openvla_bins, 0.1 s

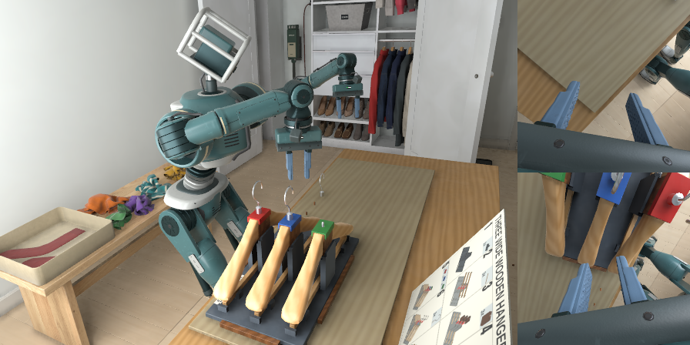R 104 3 1045, 5 92 39, -100 8 -5, 32. L 356 -228 1597, 7 99 15, -100 7 -2, 58. Base. Camera 678, -6 -92 -40

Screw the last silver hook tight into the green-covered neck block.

133 126 145 126 99 114 60 128 128 128 128 128 128 135 128 128 128
